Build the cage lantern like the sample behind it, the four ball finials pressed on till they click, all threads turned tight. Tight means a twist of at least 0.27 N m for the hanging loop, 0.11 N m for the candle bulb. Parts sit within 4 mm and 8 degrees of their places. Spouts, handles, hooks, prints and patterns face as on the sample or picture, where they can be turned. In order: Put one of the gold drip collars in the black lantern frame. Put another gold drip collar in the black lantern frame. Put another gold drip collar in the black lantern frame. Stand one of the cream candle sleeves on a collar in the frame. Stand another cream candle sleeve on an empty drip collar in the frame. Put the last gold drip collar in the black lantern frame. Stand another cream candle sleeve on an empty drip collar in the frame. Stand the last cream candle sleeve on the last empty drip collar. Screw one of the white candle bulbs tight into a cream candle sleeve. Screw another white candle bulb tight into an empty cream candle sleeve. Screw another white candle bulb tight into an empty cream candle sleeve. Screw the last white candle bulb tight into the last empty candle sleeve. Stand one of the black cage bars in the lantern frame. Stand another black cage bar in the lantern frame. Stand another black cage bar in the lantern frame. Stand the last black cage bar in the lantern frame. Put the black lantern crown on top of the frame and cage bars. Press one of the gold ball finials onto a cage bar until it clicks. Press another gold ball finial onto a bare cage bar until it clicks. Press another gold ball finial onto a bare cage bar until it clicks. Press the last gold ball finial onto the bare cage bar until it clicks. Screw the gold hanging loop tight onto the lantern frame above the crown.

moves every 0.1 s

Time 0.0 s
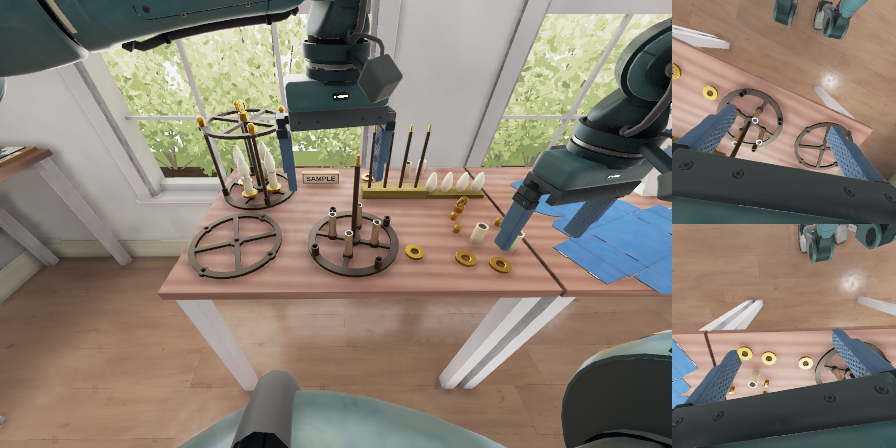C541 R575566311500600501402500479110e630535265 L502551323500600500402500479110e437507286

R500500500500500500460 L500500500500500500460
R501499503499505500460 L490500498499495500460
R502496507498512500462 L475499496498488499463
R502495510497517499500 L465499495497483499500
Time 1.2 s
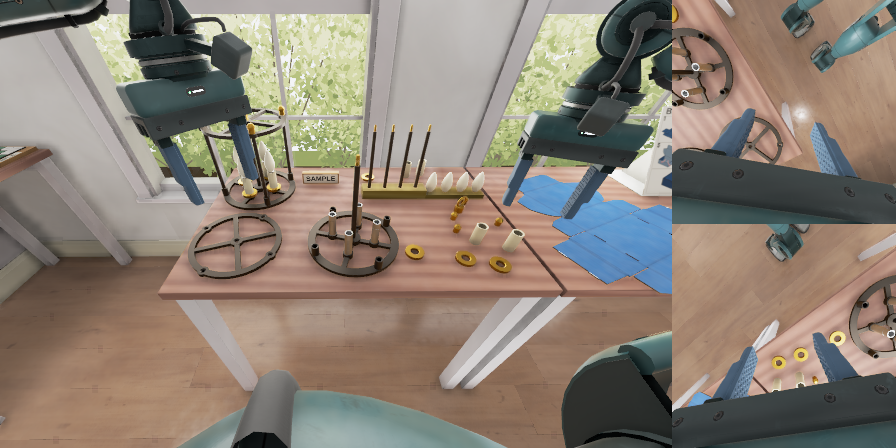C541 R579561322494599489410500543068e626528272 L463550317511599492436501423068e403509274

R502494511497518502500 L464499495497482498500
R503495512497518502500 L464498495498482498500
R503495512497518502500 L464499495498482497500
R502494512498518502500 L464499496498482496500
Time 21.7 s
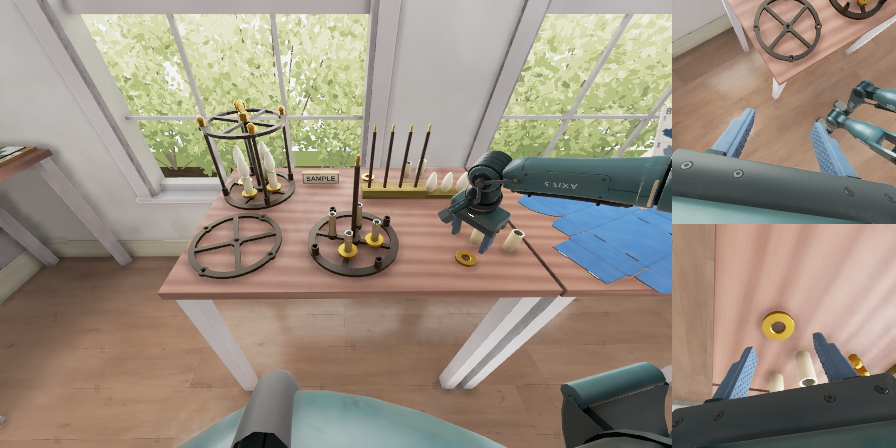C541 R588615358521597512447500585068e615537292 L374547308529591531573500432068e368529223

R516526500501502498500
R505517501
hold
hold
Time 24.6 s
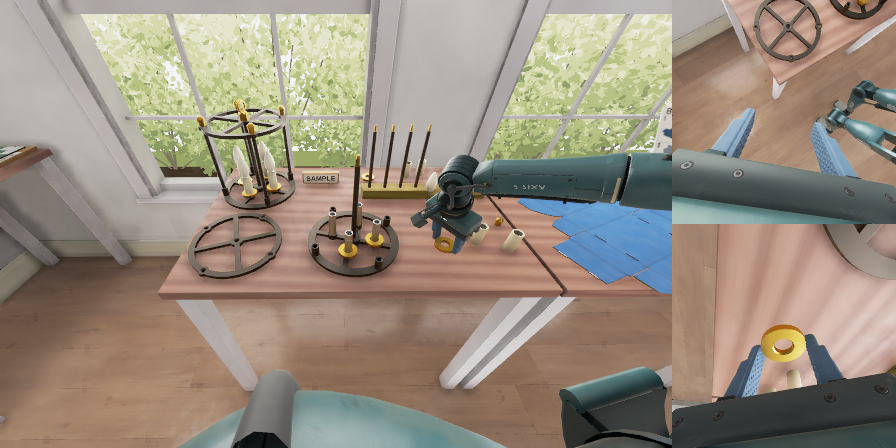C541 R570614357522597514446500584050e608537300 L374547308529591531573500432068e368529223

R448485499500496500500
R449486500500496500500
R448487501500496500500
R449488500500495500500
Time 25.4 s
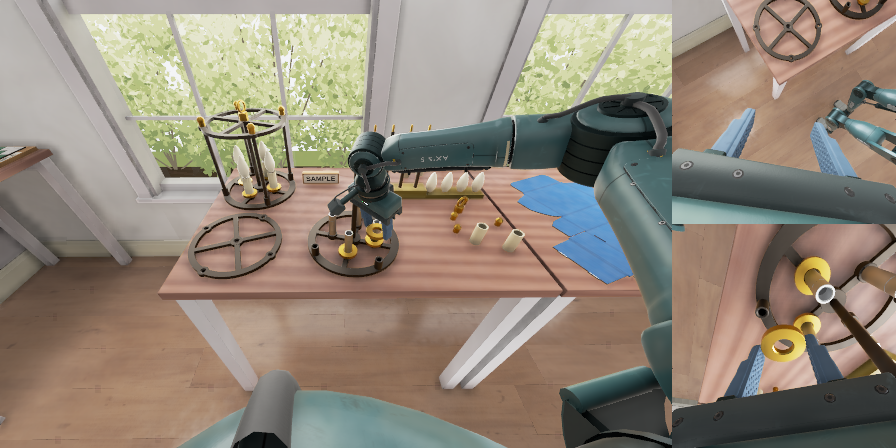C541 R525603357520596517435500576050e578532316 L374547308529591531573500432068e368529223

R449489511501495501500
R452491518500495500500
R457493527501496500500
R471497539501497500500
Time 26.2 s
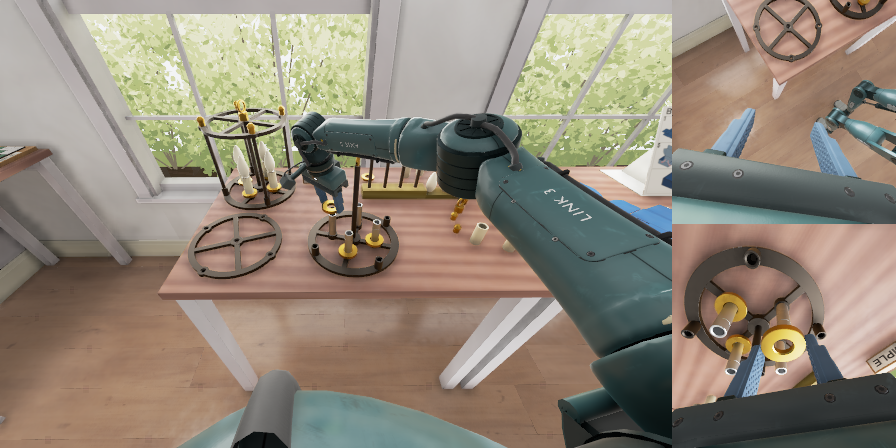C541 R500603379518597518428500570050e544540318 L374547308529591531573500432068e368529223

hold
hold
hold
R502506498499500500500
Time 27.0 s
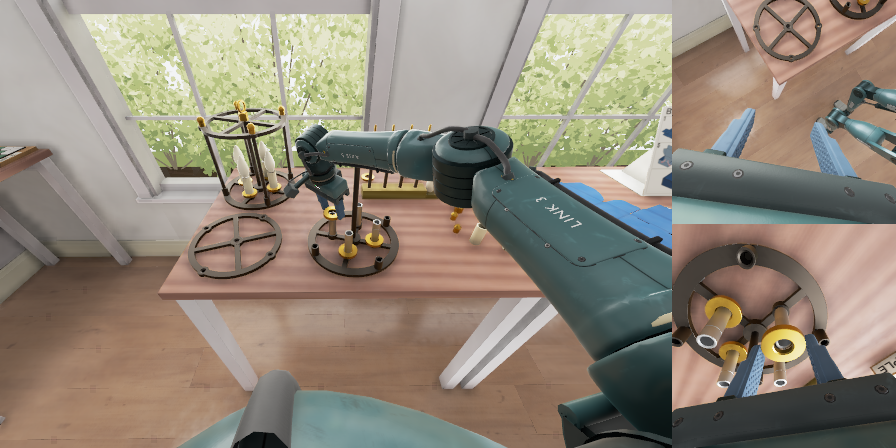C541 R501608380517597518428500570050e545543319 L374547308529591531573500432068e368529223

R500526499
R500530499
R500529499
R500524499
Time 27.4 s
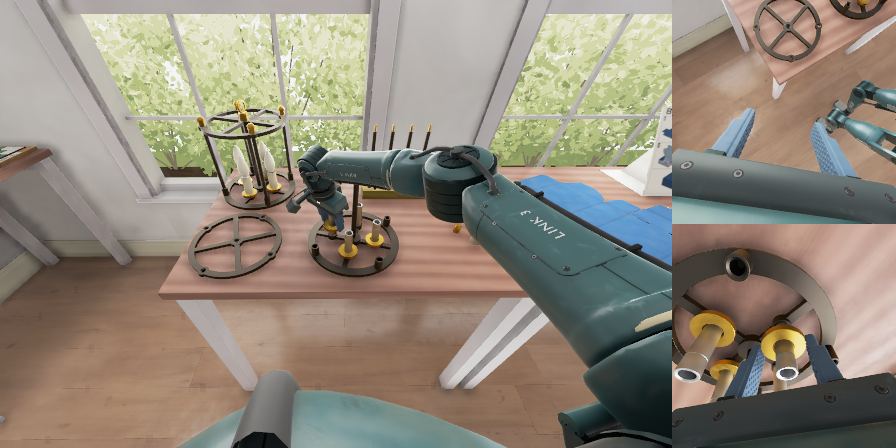C541 R501619380517597519428499570050e543549318 L374547308529591531573500432068e368529223

R499518499
R499510499
hold
hold
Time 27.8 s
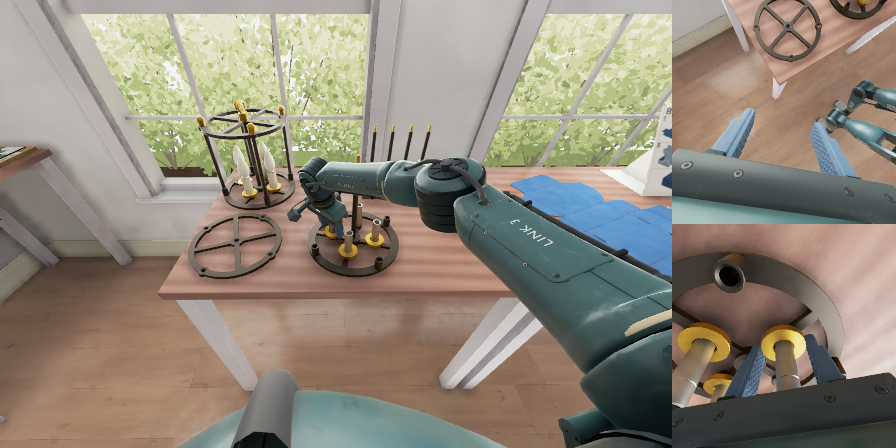C541 R501626380517597519428500570050e541552318 L374547308529591531573500432068e368529223

R500500499500499500514
hold
hold
hold
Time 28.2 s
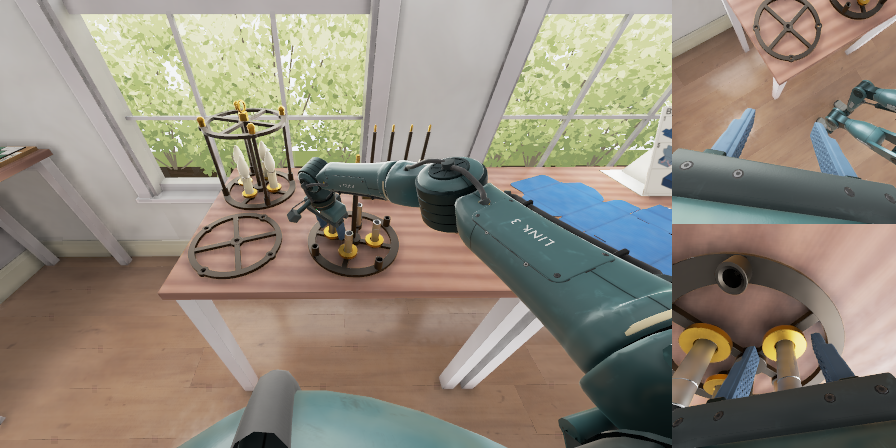C541 R501626380517597519428500569064e541552318 L374547308529591531573500432068e368529223

R500497501
R500484501
R500469499499501500500
R501457494499504501500
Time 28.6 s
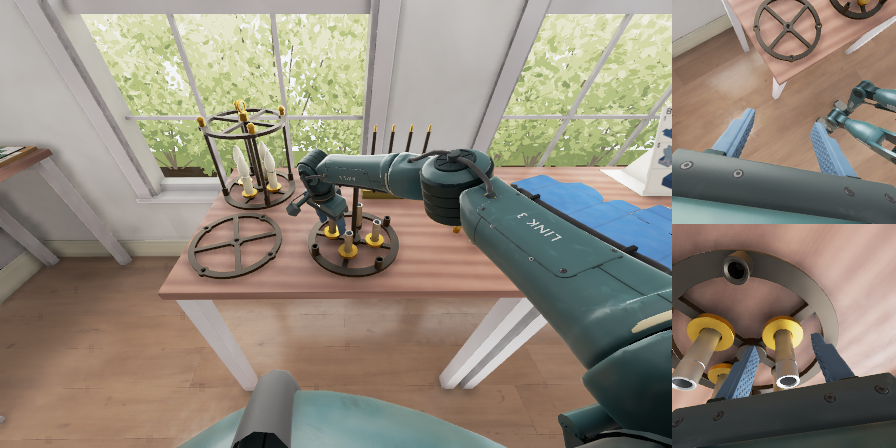C541 R501619380517597518428500569064e543548318 L374547308529591531573500432068e368529223

R500454486498506501500
R500461472498511501500
R501474458498515502500
R515488456498514502500e537482500
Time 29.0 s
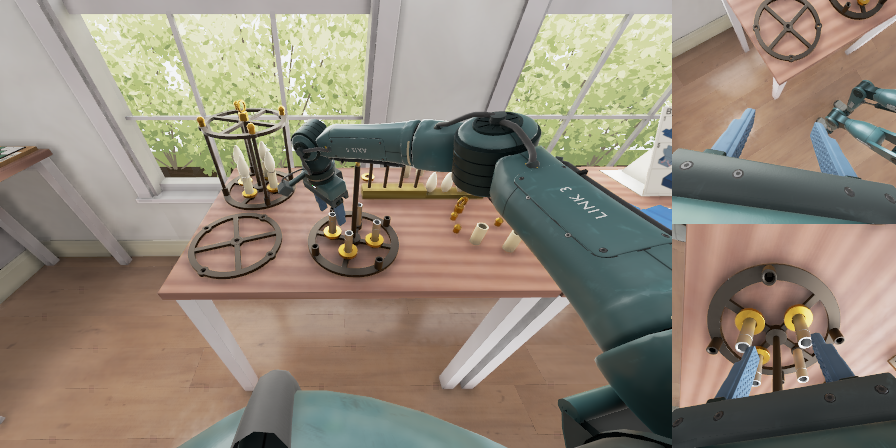C541 R501604371517597515437500577064e552537319 L374547308529591531573500432068e368529223

R531498461497511503500e547487498
R544504472496507503500
R551506481497503503500
R553507488497501503500
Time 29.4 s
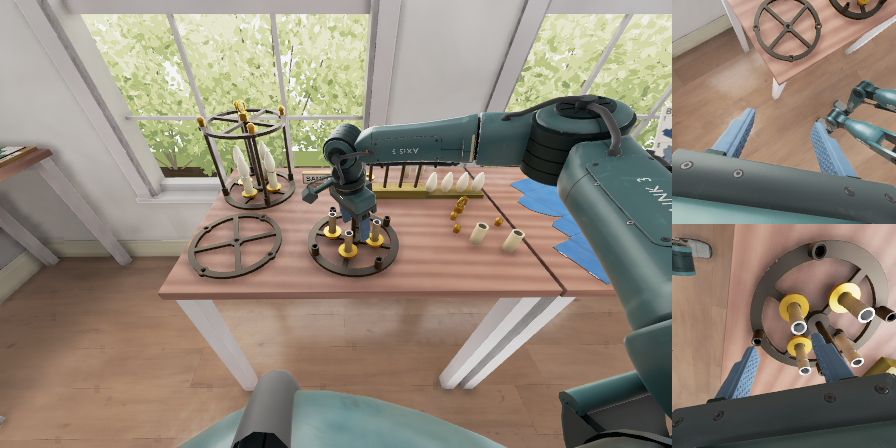C541 R514602357515598510448500585064e574534317 L374547308529591531573500432068e368529223

R553506492497499503500
R553506495497498503500
R554506497497498503500
R554505499498498503500
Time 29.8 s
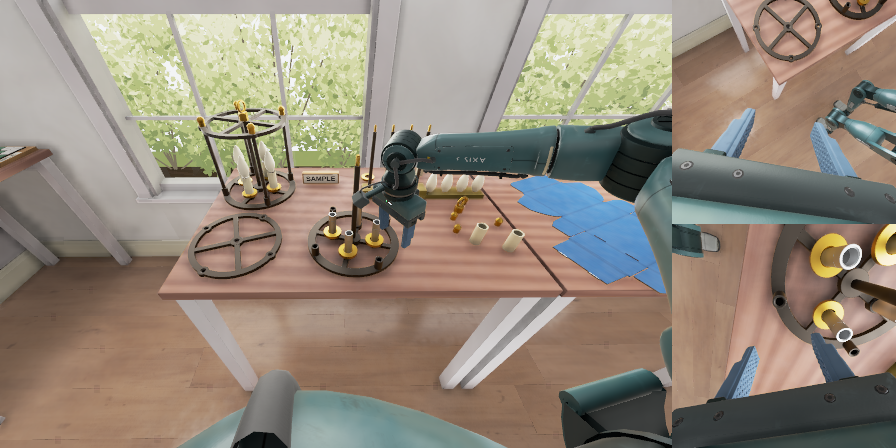C541 R537605353510599507446500584064e595536309 L374547308529591531573500432068e368529223

R554505500498498503500
R553504501498498502500
R554503502498499502500e528503476
R554502504498499502500e524501477
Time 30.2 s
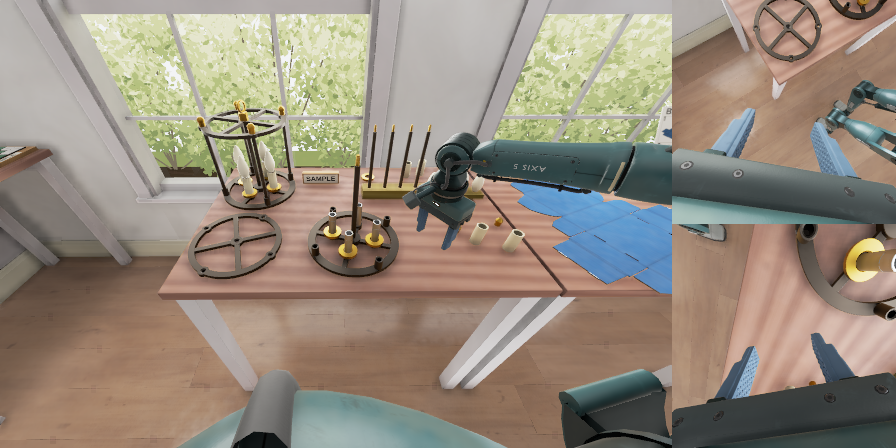C541 R564607353505600504444500583064e610538298 L374547308529591531573500432068e368529223

R554501506
R554499508499501501500
R553497510499502501500
R553496512499503501500
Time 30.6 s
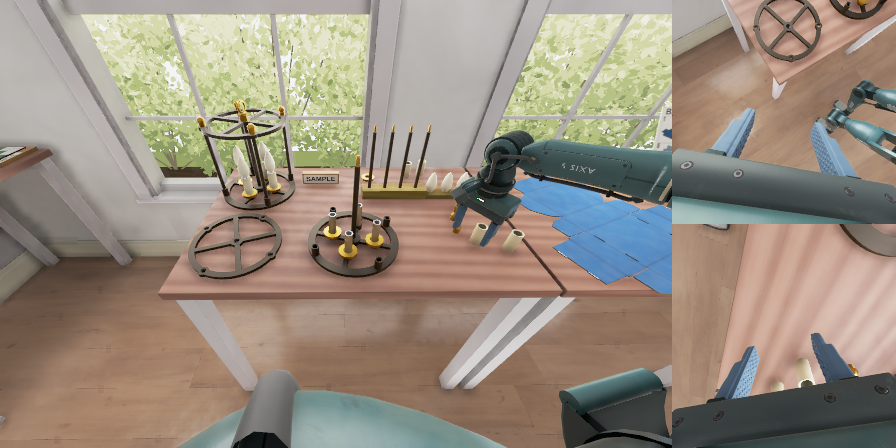C541 R587607356503600502445500583064e618540290 L374547308529591531573500432068e368529223

R553495514500503500500
R552495517500504500500
R551495518500504500500
R551500519500503500500
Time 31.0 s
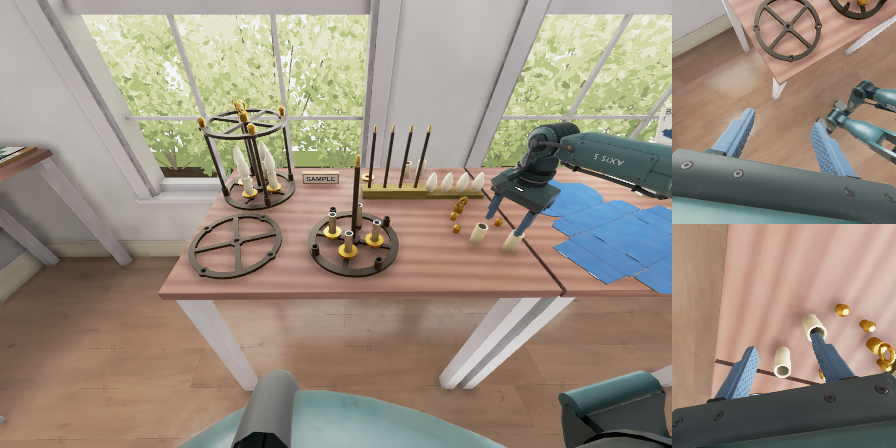C541 R610605363501600501449500586064e618541289 L374547308529591531573500432068e368529223

R547506518500502500500
R534516512499500500500
R517521506499497500500
R506515503500498500500
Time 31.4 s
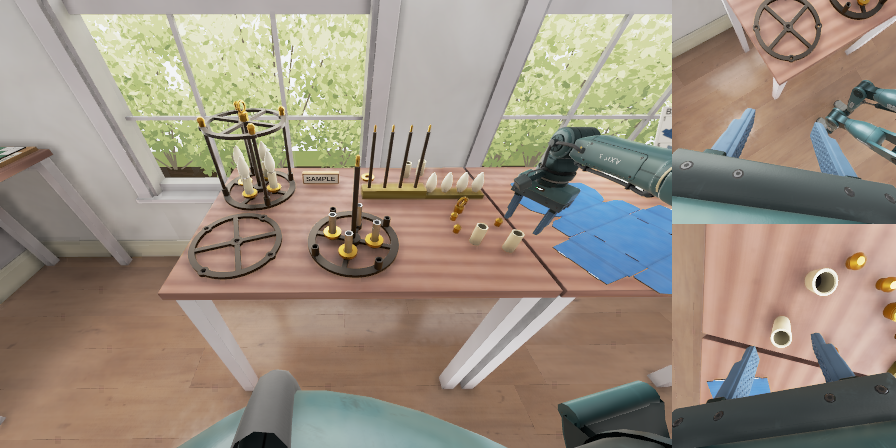C541 R624609367500600499450500586064e613544295 L374547308529591531573500432068e368529223

hold
hold
R500500500
R500502500500500500482
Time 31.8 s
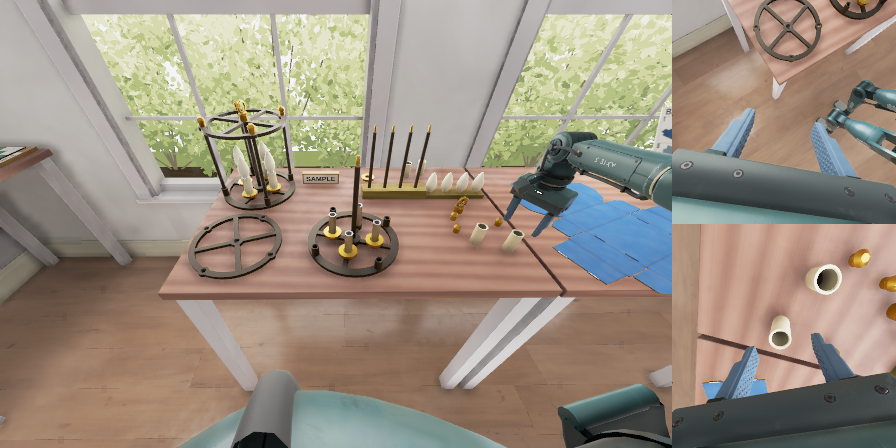C541 R625612368500600500449500586064e613545295 L374547308529591531573500432068e368529223

R500512497e501501500
R499523495e501503499
R499527496
R500524499
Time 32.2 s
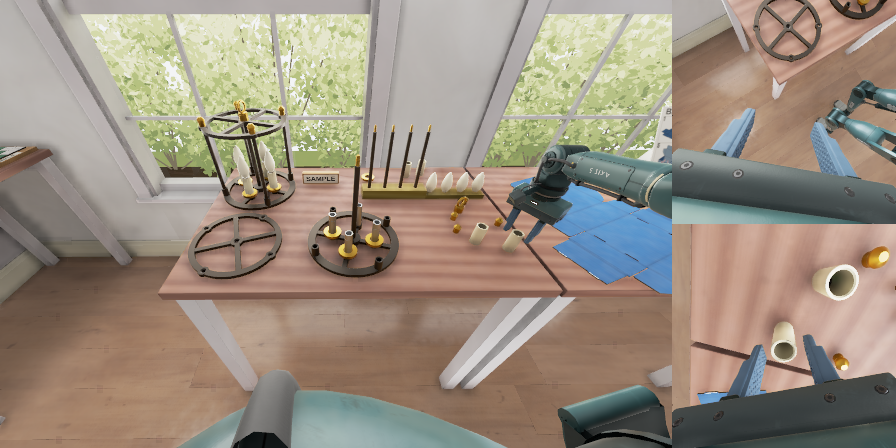C541 R624620366500600500449500586046e613546295 L374547308529591531573500432068e368529223

R500513500
R500504500
hold
hold
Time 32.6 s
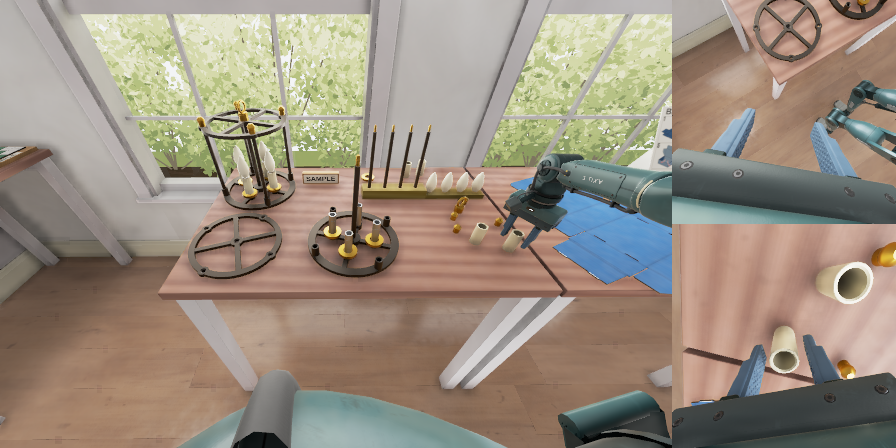C541 R624623367500600500449500586046e612548296 L374547308529591531573500432068e368529223

R499500500500499500479
hold
R500500500
hold
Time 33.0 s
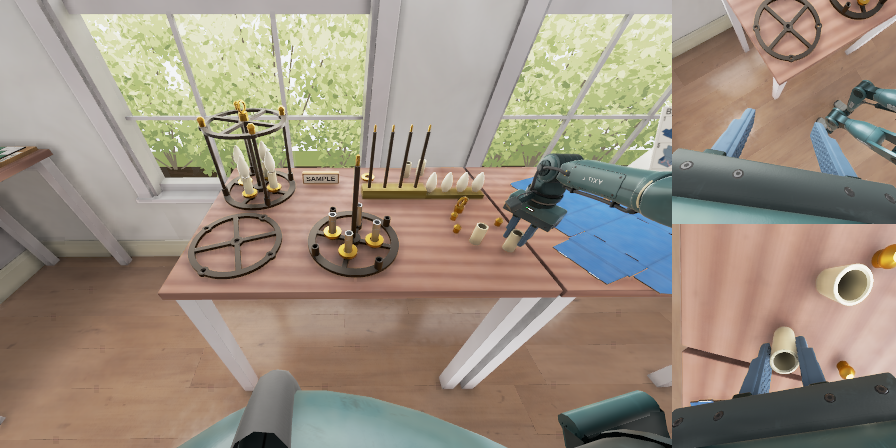C541 R624623367500600500448500585028e612548296 L374547308529591531573500432068e368529223

hold
hold
R500500500500500500496
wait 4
R498484500
R493468500
R481461498
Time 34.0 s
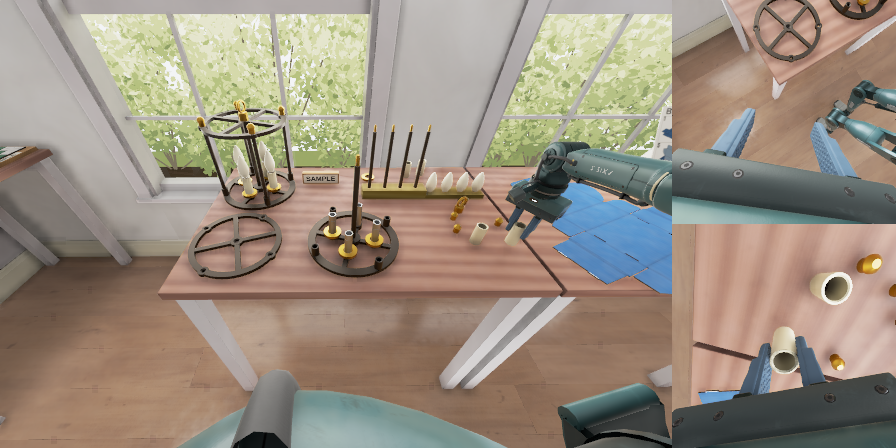C541 R622614366500600500448500585028e614545294 L374547308529591531573500432068e368529223

R467462497
R457467497
R451474497
R448480498
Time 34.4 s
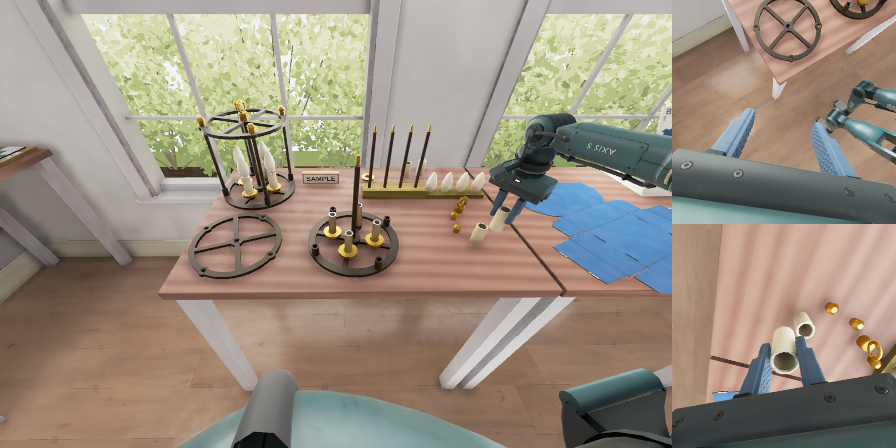C541 R603601365501600500448500585028e616539292 L374547308529591531573500432068e368529223

R447484499500500501500
R445487501
R445490503e482491518
R444492505
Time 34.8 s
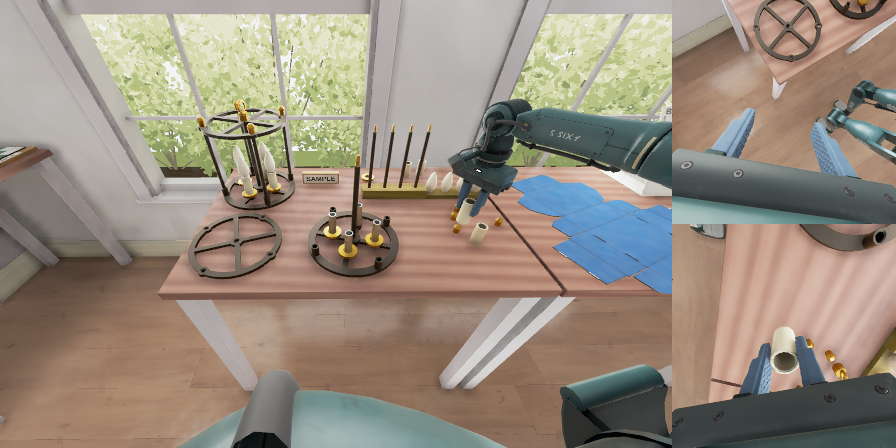C541 R580596366500600500448500585028e611536297 L374547308529591531573500432068e368529223

R445493505500500500500
R445495504
R445495505
R444495505
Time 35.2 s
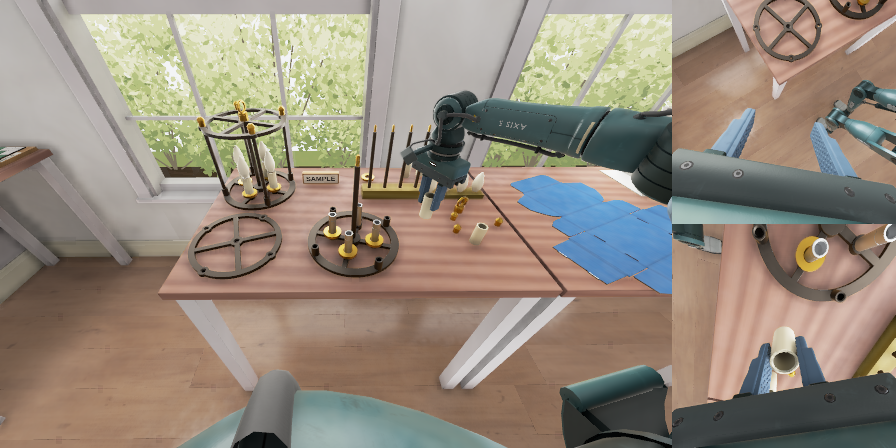C541 R556593369501600500448500585028e599534306 L374547308529591531573500432068e368529223

R445495504e465492519
R444498504501500500500e463495518
R448502504e463498516
R462511503e472506512
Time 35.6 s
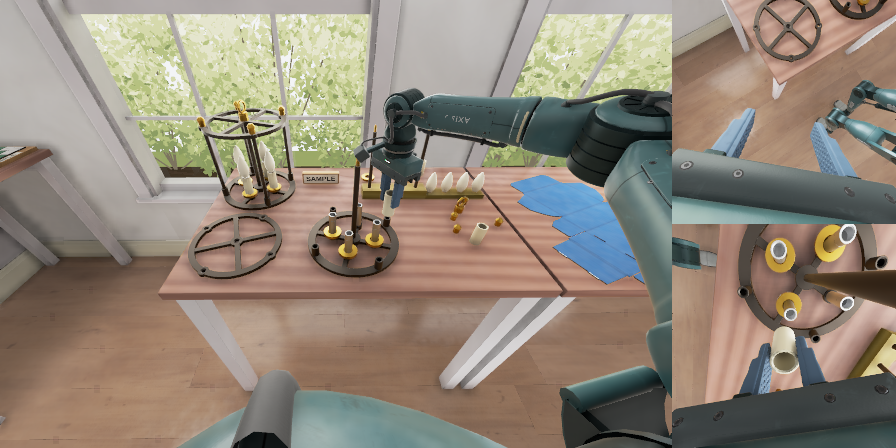C541 R533593370501600501448500585028e584532314 L374547308529591531573500432068e369529223

R478517502e483508507
R491514501
hold
hold
hold
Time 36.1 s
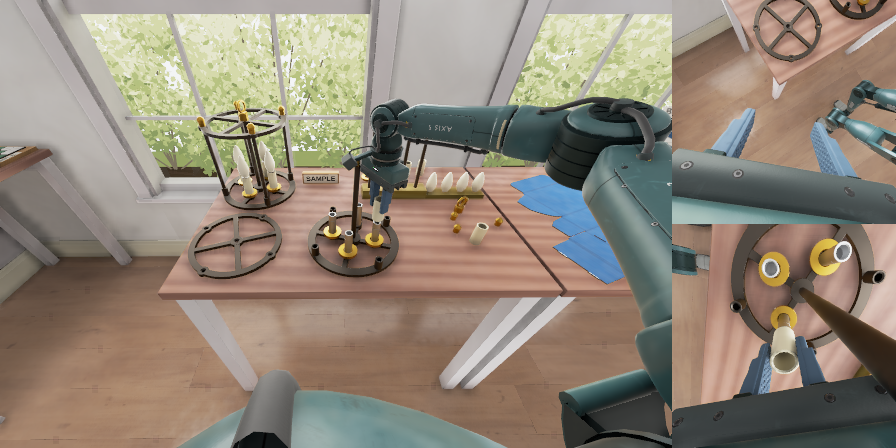C541 R530598371501600501448500585028e579534316 L374547308529591531573500432068e368529223

R500505500
R500510500
R500512500
R500511500500501501500
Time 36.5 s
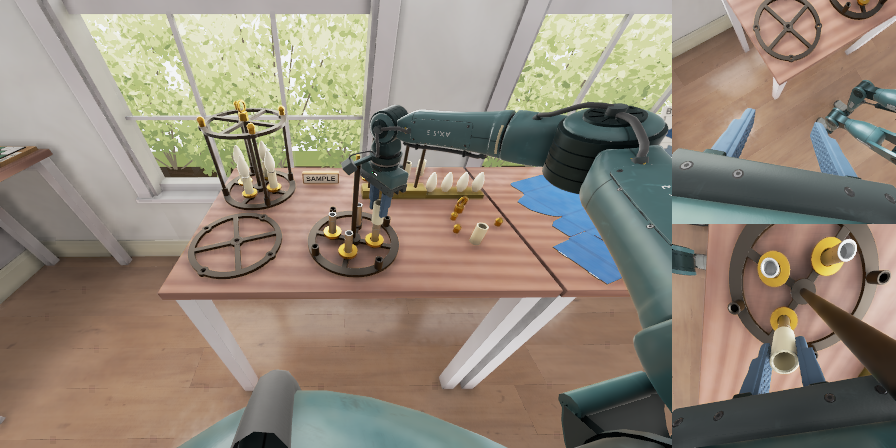C541 R530600371501600501448500585028e579536316 L374547308529591531573500432068e368529223

R500516500
R500523500500500500500
R500526500
R499525500
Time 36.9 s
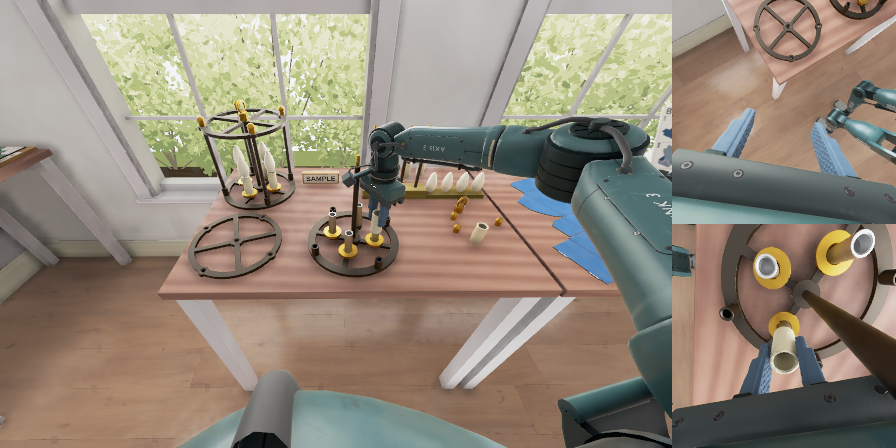C541 R530610371500600500449500586028e578540316 L374547308529591531573500432068e368529223

R500520500
R500515500
R500508500
hold
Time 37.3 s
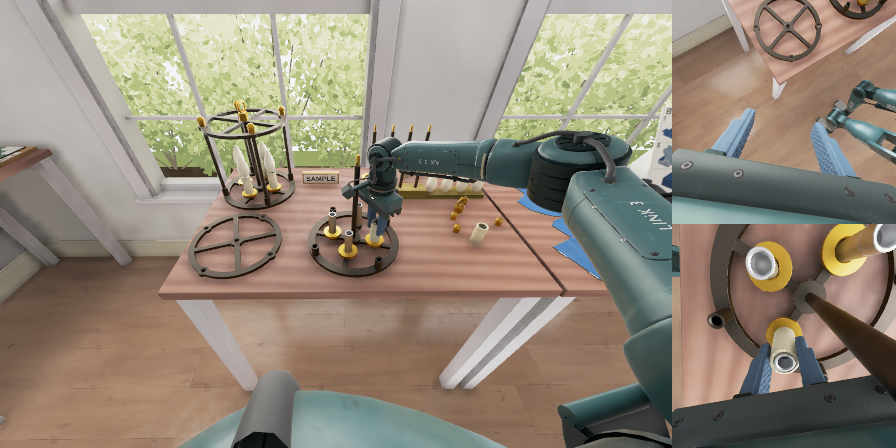C541 R530616371500600501449500586028e577543317 L374547308529591531573500432068e368529223

hold
R500500500500500500517
hold
hold
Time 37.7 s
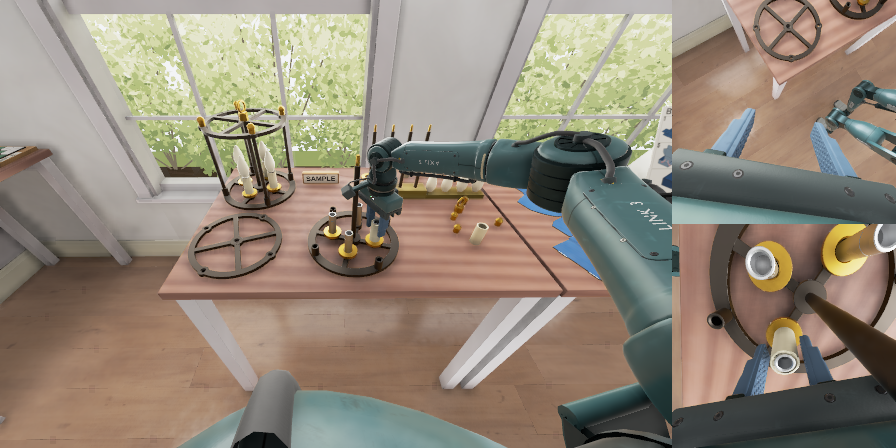C541 R530616371500600501449500586042e577543317 L374547308529591531573500432068e368529223

hold
R500497500
R501484500500499500500
R506472501501498499500
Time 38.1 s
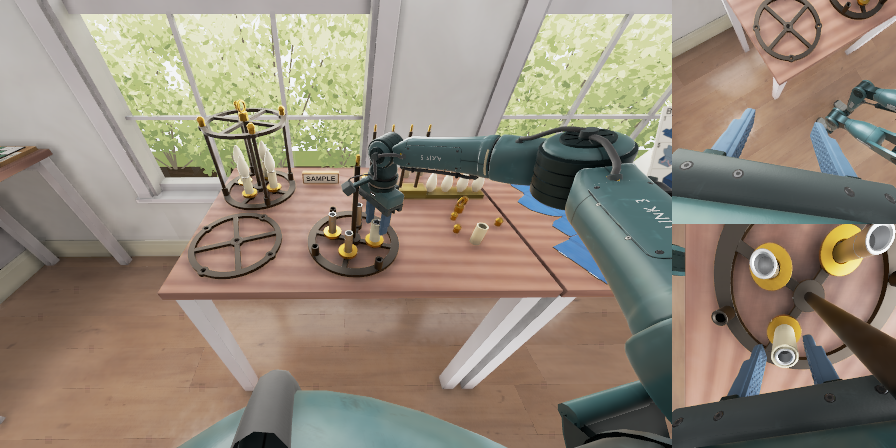C541 R530612371501600501448500585045e578542317 L374547308529591531573500432068e368529223

R525472502502495497500
R544480503503492495500
R555489504503492495500
R556494504503493496500
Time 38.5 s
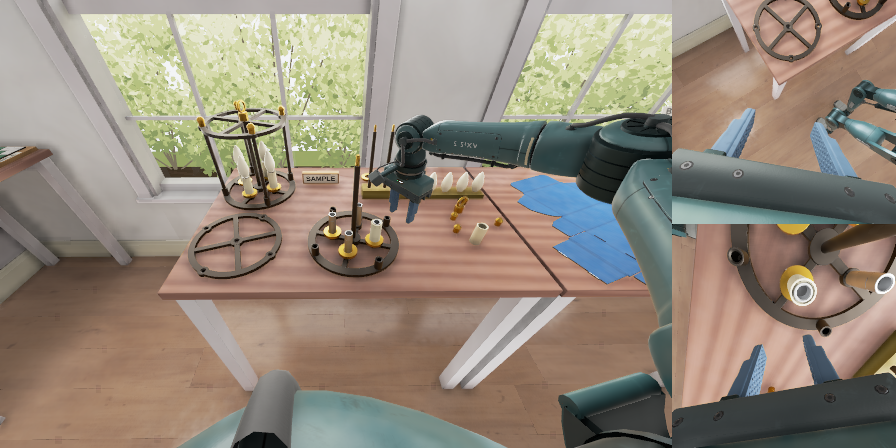C541 R548604372506600506439499580045e588537312 L374547308529591531573500432068e368529223

R556497503502495496500e530496484
R556498503502496496500e528497483
R555498503503497496500e526498483
R555499503503497496500
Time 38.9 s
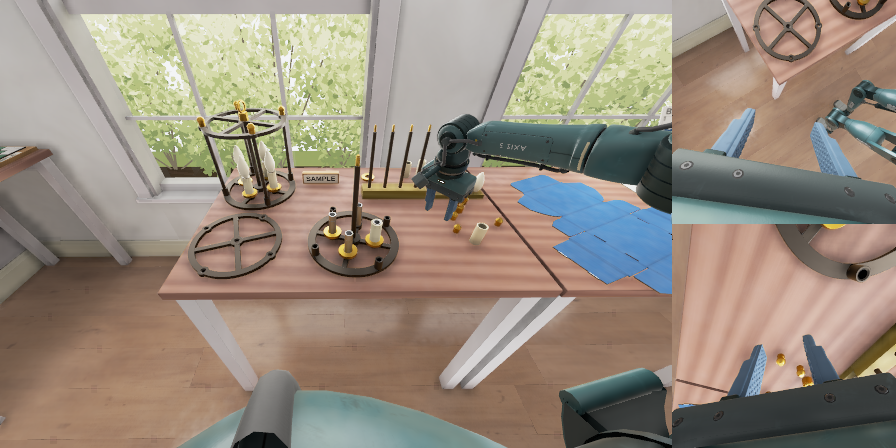C541 R572604373511599510435500576045e601536305 L374547308529591531573500432068e368529223

R555500503503497497500
R556503503503497497500
R555506503503497496500
R551510503503496496500
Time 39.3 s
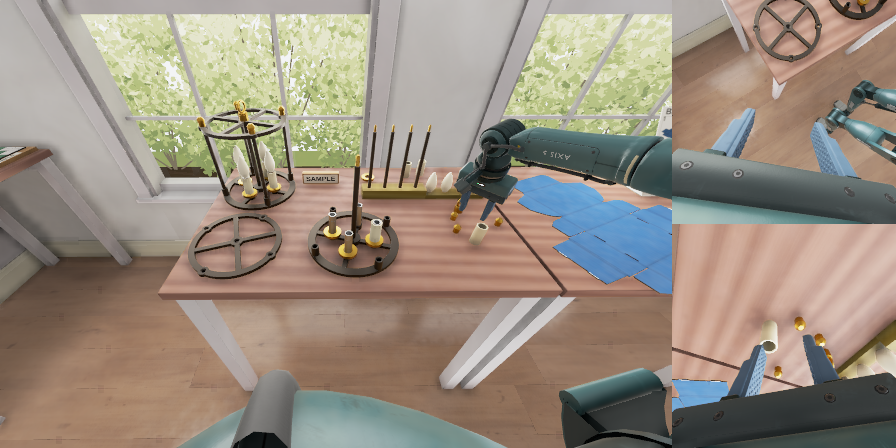C541 R596605374516598515431500573045e610538298 L374547308529591531573500432068e368529223

R537516502503496497500
R521520501502497497500
R508514500501498498500
R502505500
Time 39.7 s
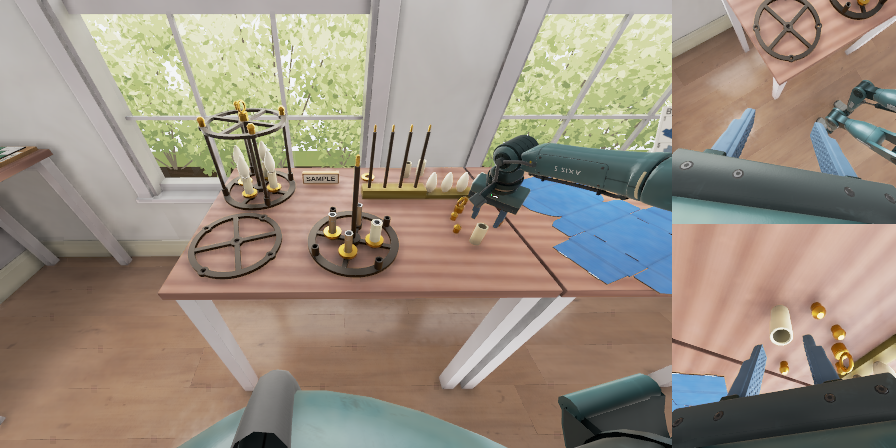C541 R604612375518597518428500570045e613541295 L374547308529591531573500432068e368529223

R500500500
hold
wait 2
R500512500
R501523500
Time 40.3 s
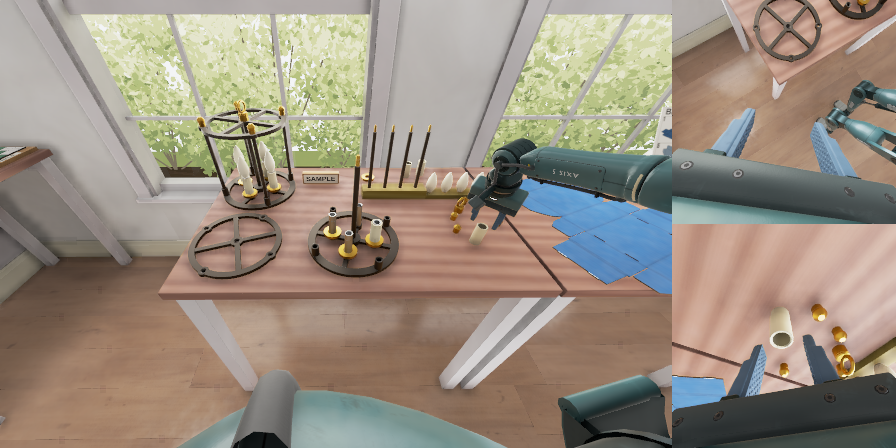C541 R604613375518597518428500570045e613542295 L374547308529591531573500432068e368529223

R502528499
R501523500501500500500e498505503
R500513500e498501502
R499504500
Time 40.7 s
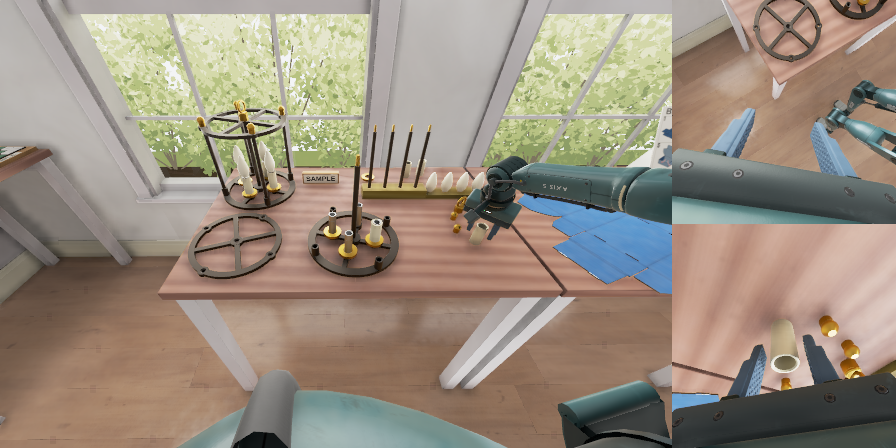C541 R605623375518597519428500570045e612544296 L374547308529591531573500432068e368529223

hold
hold
R500500500500500500479
hold
hold
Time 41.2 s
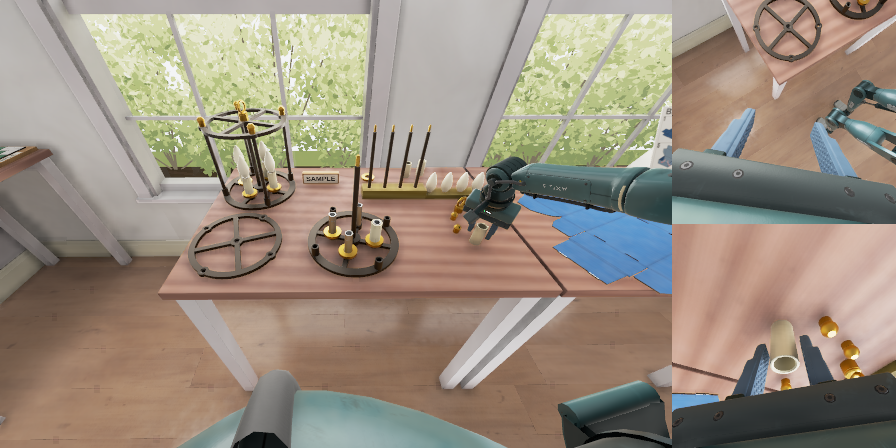C541 R605623375518597519428500570038e612544297 L374547308529591531573500432068e368529223

hold
hold
hold
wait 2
R495486498
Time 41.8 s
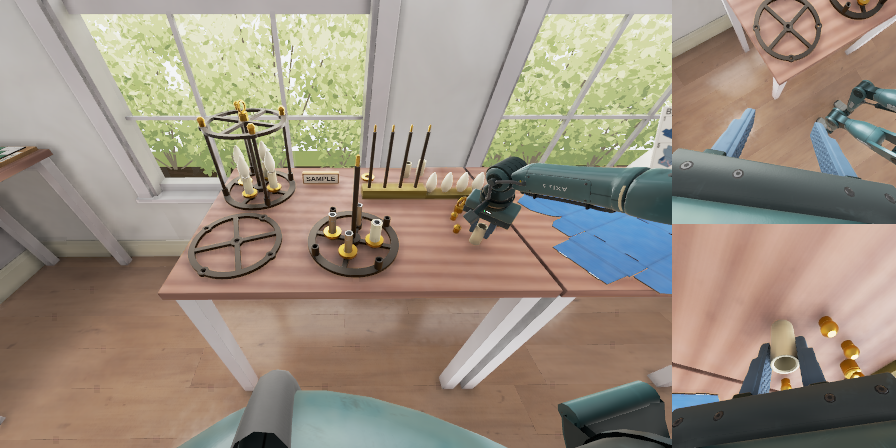C541 R604623374518597519428500570029e612544296 L374547308529591531573500432068e368529223

R488473495
R474468490
R462471485499500501500
R455475485
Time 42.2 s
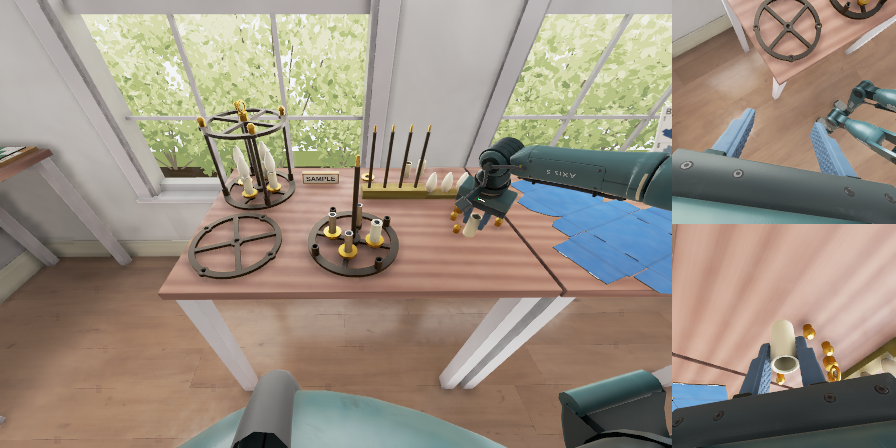C541 R594611371518597519428499569029e614540294 L374547308529591531573500432068e368529223

R452479486
R450484488
R448486489500500500500e483488515
R448488490500500499500
